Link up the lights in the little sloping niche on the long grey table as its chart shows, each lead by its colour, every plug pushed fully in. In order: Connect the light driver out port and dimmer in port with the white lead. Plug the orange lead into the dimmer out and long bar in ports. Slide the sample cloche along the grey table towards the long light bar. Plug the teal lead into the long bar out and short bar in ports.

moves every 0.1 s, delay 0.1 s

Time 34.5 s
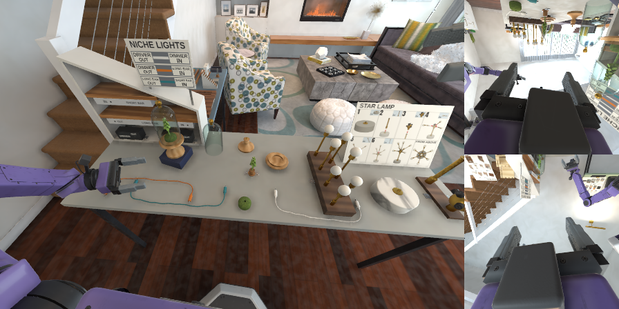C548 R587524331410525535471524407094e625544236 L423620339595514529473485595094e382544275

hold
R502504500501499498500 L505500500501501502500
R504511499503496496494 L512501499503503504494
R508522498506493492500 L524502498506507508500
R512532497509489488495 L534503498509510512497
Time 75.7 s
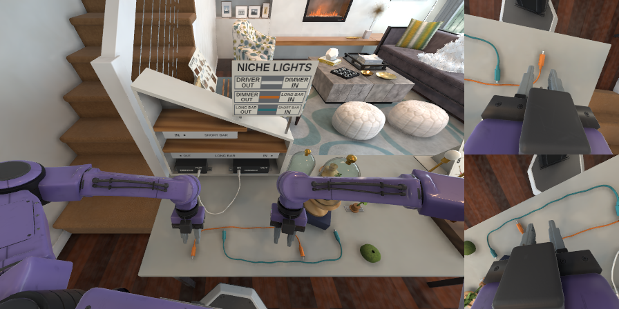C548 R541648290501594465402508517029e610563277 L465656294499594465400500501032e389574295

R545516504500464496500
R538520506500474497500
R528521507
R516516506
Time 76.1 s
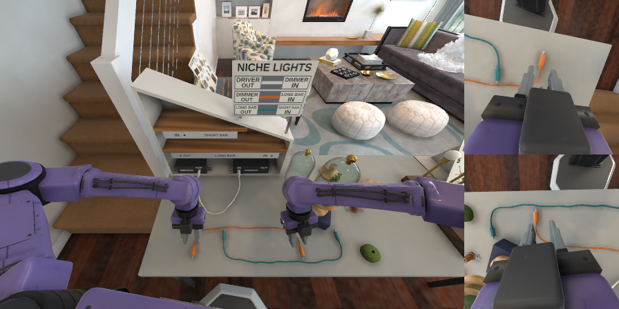C548 R555653291517593468403511479029e613565275 L465656294499594465400500501032e389574295

hold
R502503501
hold
L500500500
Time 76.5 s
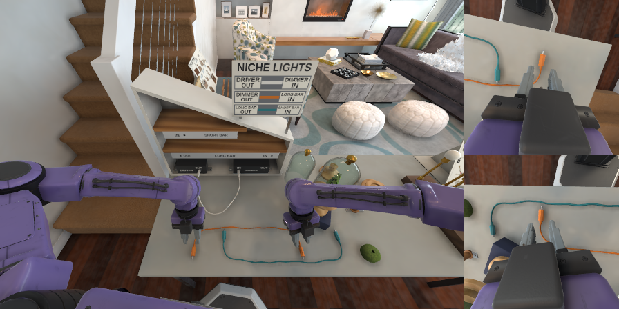C548 R558656292519593469403512477029e614567274 L465656294499594465400500501032e389574295

hold
R501504497500499500500 L500504497500500500495
R503512491 L500512491
R505519486e506513495 L500519486499499500497
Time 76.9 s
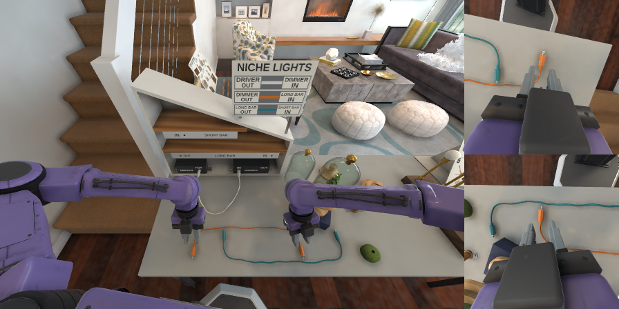C548 R558657292519593469403512477029e614568274 L465657293499594465400500501027e389575295

R506523486500499500500e506517495 L500523486
R506523490e504515497 L500523489
R505522495e501511500 L500522495
R503517498e498509502 L500518498
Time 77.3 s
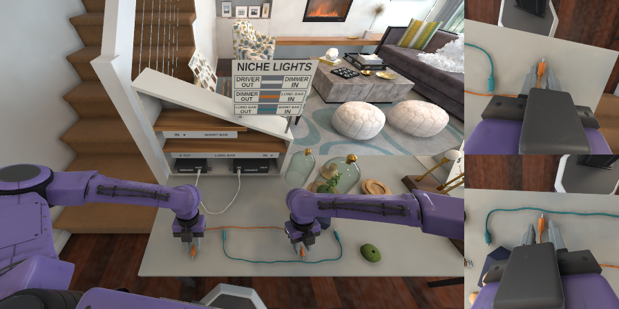C547 R559663288519593469404512476029e615572273 L465664289500593464400500500024e390578296

Re499507501
R500504500
hold
hold
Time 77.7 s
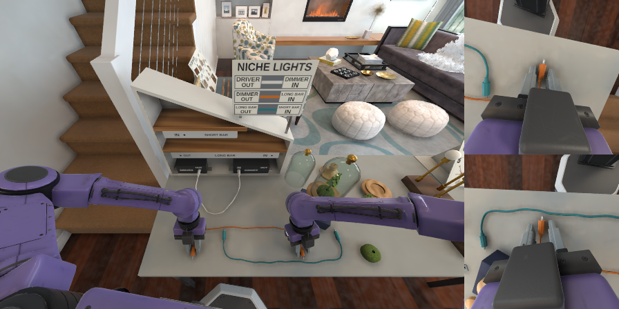C548 R560667287519593469404512476029e615574273 L465667289500593464400500500024e391580297

hold
R500501500500500499471 L500500500500500500476
hold
hold
hold
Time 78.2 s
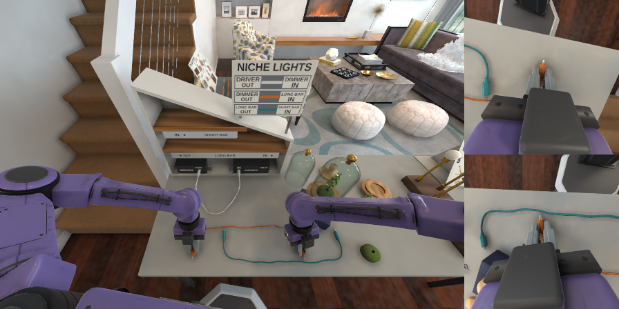C547 R560667288520593469404512476012e615574273 L465667289500594465400500500012e391580297

hold
hold
R500489500 L500490500
R499477500500502501500 L500481500500498500500
R493464498500512501500 L501472501500489502500
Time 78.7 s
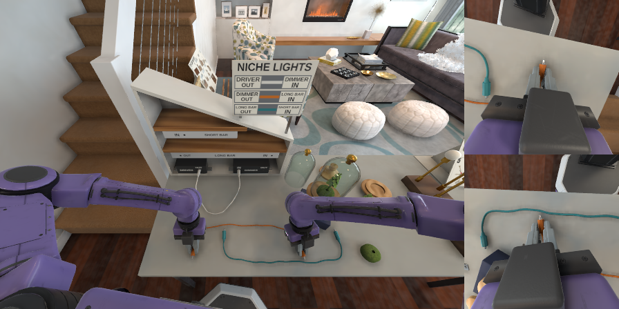C548 R560666287520593469404513476012e615574273 L465666289500594465400500500012e390580296

R486459496500524501500 L502471502500479504500
R478457494500534501500e506478489 L503471504499470505500e490487490
R473457494500538501500e505479489 L504473507498466506500e489489490
R470457495499539502500e506480488 L505474509497465506500
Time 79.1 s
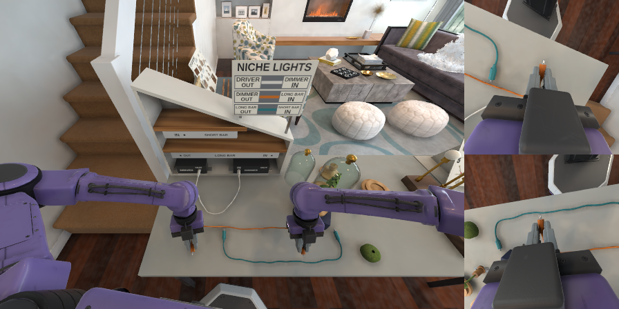C547 R555653286510594466401511502012e617567270 L466657290504594465403496477012e388574294

R468457495499539502500e504480489 L505475510497464506500
R466458497500540502500 L506475510497464505500
R465459499500540501500 L506475510497464505500
R464461504500540501500 L506475511496464504500
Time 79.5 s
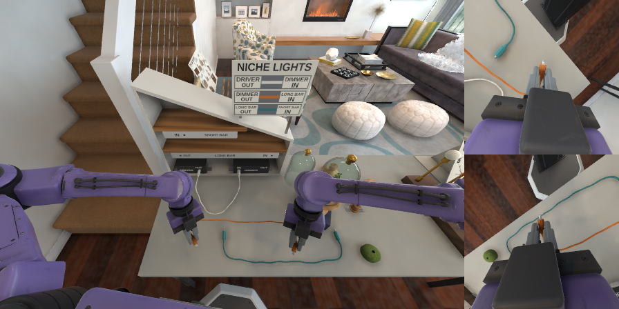C548 R545639285493594466411510545012e618560267 L467649293513593466420489441012e384571290

R464463510500539502500 L506475512495464504500
R465467519501539502500 L507476513495464503500
R466472527501540502500e491483503 L508477514494464503500
R469479535501540501500e488485507 L509478515494464502500e494496491
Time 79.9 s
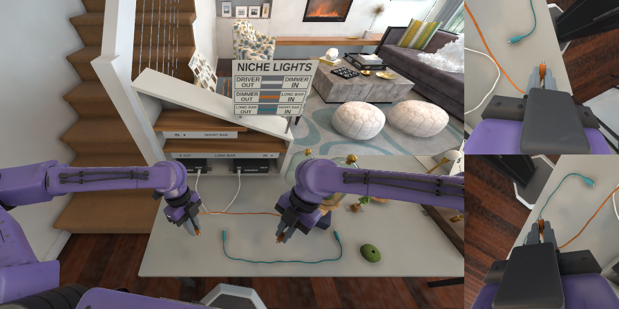C548 R533627289478594473439508579012e617552265 L470640297522592468451482415012e382567287

R472485542501540501500 L510479517494464502500
R477493548502539501500 L512481518494464501500
R482501551502540501500 L513482520494464500500
R488510552503540501500 L515486521494464500500
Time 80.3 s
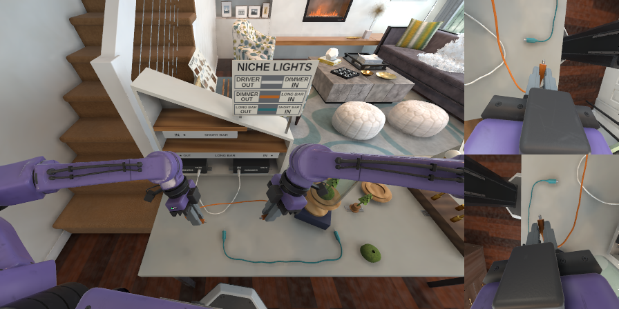C548 R524622302468594486479507598012e612547268 L473634302532591473490475404012e380565284

R494516551503540500500e483493513 L516489523494464499500
R499522550503540500500 L518493523494464499500
R503527548502539499500 L518496524495464498500e502498503
R507531545502540499500 L518498525495464497500
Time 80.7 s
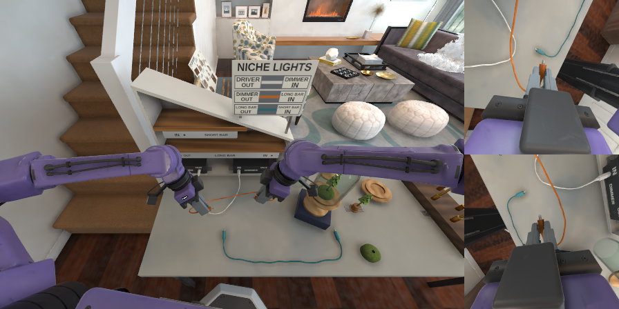C548 R522627319465594504524505597012e606544272 L478630310542589482528469409012e381563285

R510534542502539499500 L518499525495464497500
R513535540502540499500e468489516 L518498525495464496500
R515536538502540499500e461490518 L517498525496464496500
R516537537502540498500e456490519 L517498526497464495500
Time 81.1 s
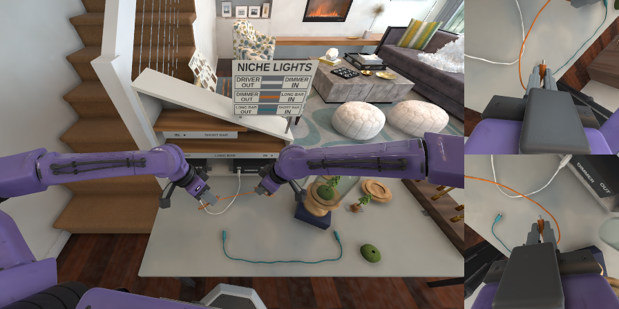C548 R525638332471594519564504577012e598541278 L484630318549587496561462430012e383562287

R517536537502539498500 L516497527497463495500
R517536537502539498500 L515497527498463494500
R517535538502539498500 L514497527498464494500e514487510
R516533538501539498500 L513497526499465494500e516488511
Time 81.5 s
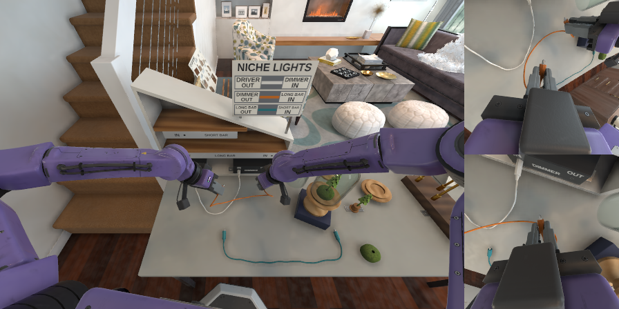C548 R530650344484594530591502541012e583539284 L490629327552584514581456462012e386558289

R514528538501536498500 L512497525499467494500e517489512
R510520536501528498500 L510497521500472495500e516490511
R506511531501517498500 L508498516500479497500e514493510
R503505521 L505498509500487498500
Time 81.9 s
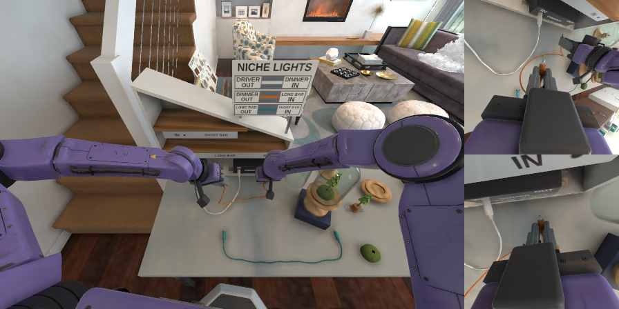C548 R534658356498594534600500504012e568544290 L493628335549582531587451493012e391554293

hold
R501501503500501500500
hold
hold
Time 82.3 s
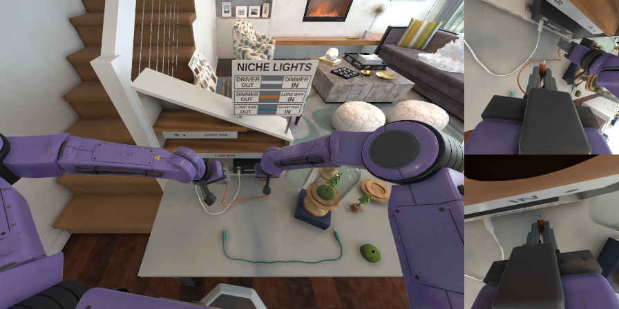C548 R534659361500594534600500500012e566547292 L494628336547581535586450500012e393553294

hold
hold
L500500500
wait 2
R503499504
R506499509501499500500
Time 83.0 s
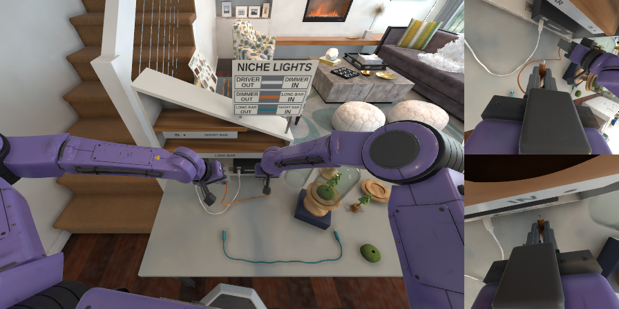C548 R534659361500594534600500499012e566548292 L494628336547581535586450500012e393553294

R506499513
R505500514
R502500514
R501500513
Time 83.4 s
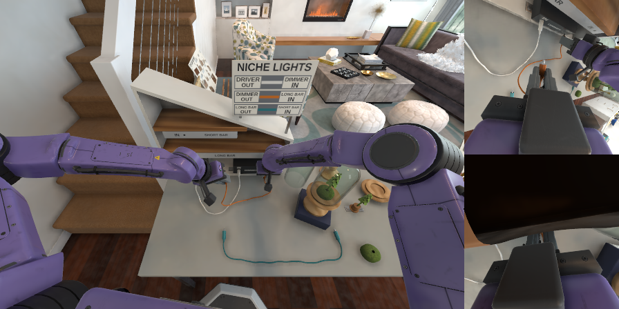C548 R536659364500594535600500500012e568550293 L494628336547581535586450500012e393553294

R500500513
R500501514
R500501513
hold
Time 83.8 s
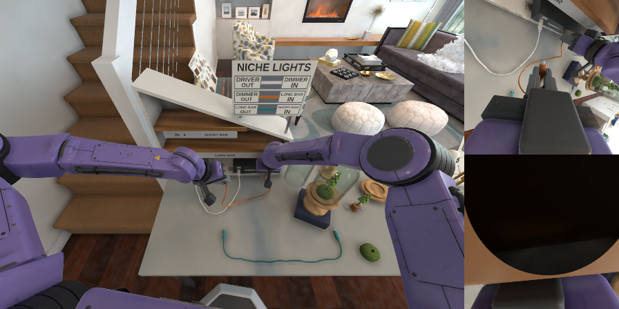C547 R536659368500594534600500500012e569553295 L494628337547581535586450500012e393553295

hold
hold
hold
R500500504501500500500
R500500501500500500514
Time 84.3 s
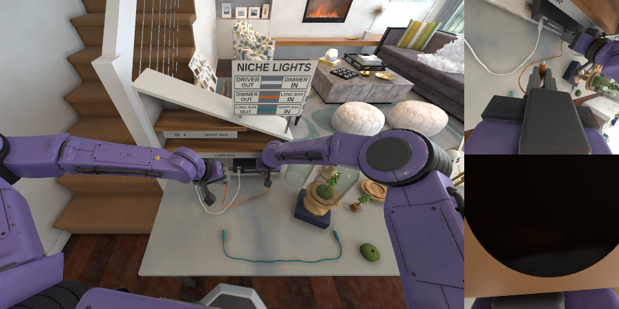C547 R536659368500594534600500500012e569553295 L494628337547581535586450500012e393553295

R500500500
hold
hold
R500497497
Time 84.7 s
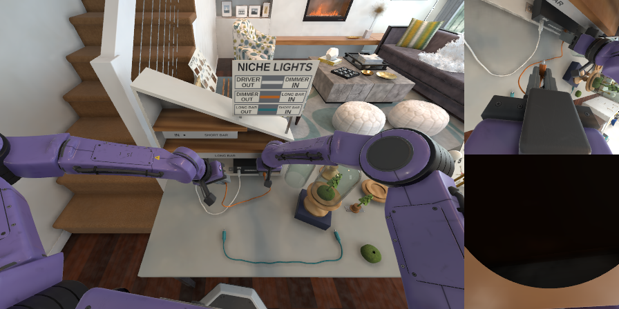C548 R536659367500594533600500500026e569553293 L494628336547581535586450500012e393553294

R500490493500499500500
R500483487e507481492
R499476472499496500500e511470486
R498474457498493500500e514463481
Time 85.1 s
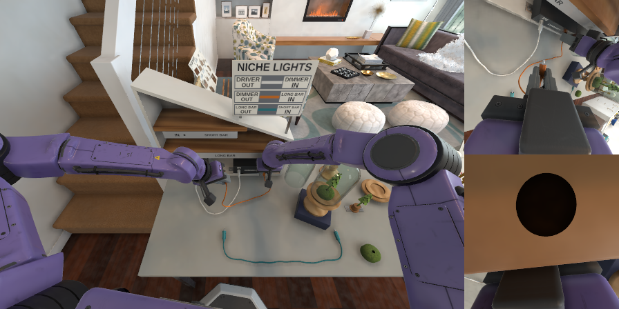C548 R536657365500594534600500501026e569550292 L494628336547581535586450500012e393553294

R498481443496490500500e514462478
R498490435494487499500e514467478
R500499431493486499500e514473480 L505501501
R503503430492485499503e514478481 L511501504500500499500
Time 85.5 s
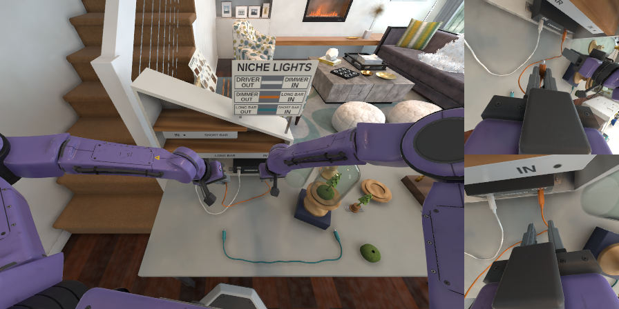C547 R536650350497595531599500510026e573538286 L494628336547581535586449500012e393553295

R506506429492485499500e514481483 L519502506500500498500
R510509429492484498500e514485484 L525502508501500497500
R512510429492484497500 L532503510501500497500
R515511431491485497500 L536504512501500496500
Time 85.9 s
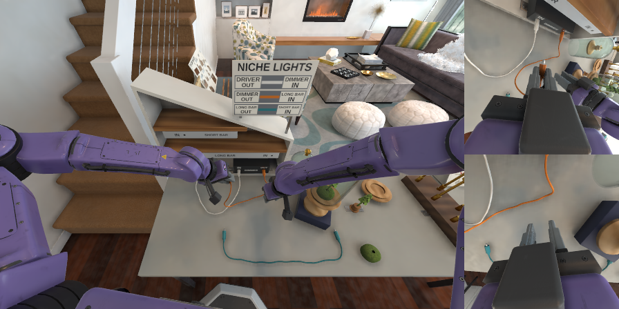C548 R537651327494597523596500527029e577531280 L499628338548580535586448500012e397553298

R519511433491486497500 L540504513500500495500
R526511436492488497500e512491487 L541504513500500495500
R537509443493492497500e517492485 L541503513500500495500
R547507453494498498500e525493482 L541503513501500495500
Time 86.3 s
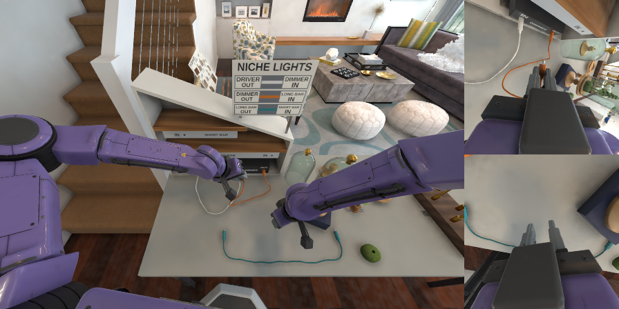C548 R543654305494599513591500542029e580527275 L511630342552578535583445500012e408553304

R557505465496503498500e532495478 L541503513501500495500
R563503476497507499500 L542504514501500495500
R567502483499509499500 L542504514500500495500
R567502488500512500500 L541504513500500495500
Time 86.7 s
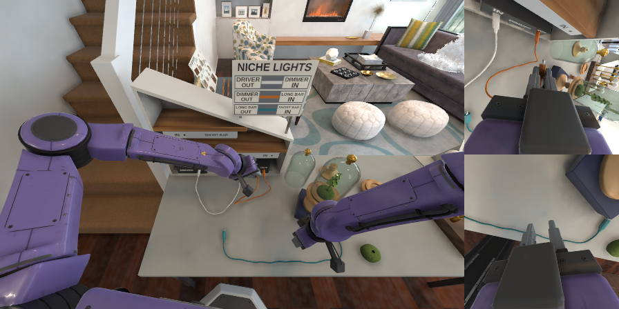C548 R559656292496600508591500542029e589525268 L525631346556575535580440500012e419556310

R563502494503514500500e532499468 L536502514
R557501500507517501500e531502467 L530502516501500497500
R548500506511518502500 L523501518
R541499509513519502500 L517501519501500498500
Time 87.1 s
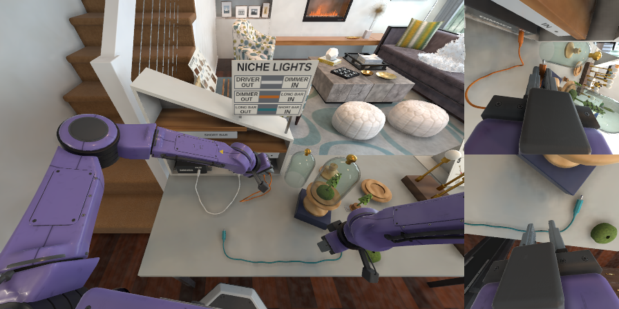C548 R580657290496599511596500529029e601524258 L537632351559573535578437500012e430559313

R534499511514518502500 L512499520
R530499511514517501500 L509500520500500499500e509508502
R523499510512514500500e535526458 L507499518e509508502
R517499508509511499500e523520470 L506500515
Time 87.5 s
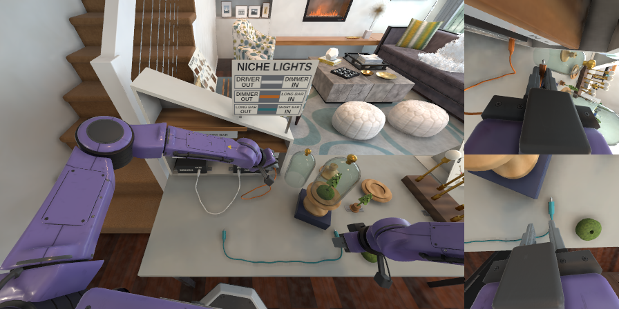C548 R592656293497596527600501509029e615530243 L542632357560572536577436499012e435561313

R510499505506507499500e511511484 L503500510
Re505505492
hold
R500500500500500500500
